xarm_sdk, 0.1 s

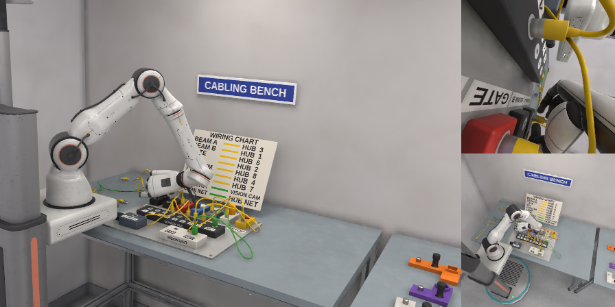R 492 -29 48, 56 67 -48, -77 64 0, 14, tips 24 42 155, 25 92 157, 9 62 105, -14 57 92, -30 57 83. Base. Camera -961 -1194 671, 85 47 -22, 50 -87 6
arm.set_servo_cartesian([492.1, -29.4, 48.1, -179.5, 61.2, -129.6])
arm.set_gripper_position(86)
arm.move_thumb(24.3, 41.7, 154.7)
arm.move_index(24.9, 91.8, 156.9)
arm.move_middle(8.8, 62.0, 104.8)
arm.move_ring(-13.8, 57.1, 92.3)
arm.move_little(-30.5, 56.8, 82.9)
base.move(0.0, 0.0, 0.0)

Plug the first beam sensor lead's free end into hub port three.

arm.set_servo_cartesian([492.4, -30.4, 50.7, -179.5, 61.3, -129.5])
arm.move_index(24.9, 91.5, 156.8)
arm.move_middle(8.7, 62.1, 105.1)
arm.move_ring(-13.8, 57.1, 93.4)
arm.move_little(-30.3, 56.3, 83.6)
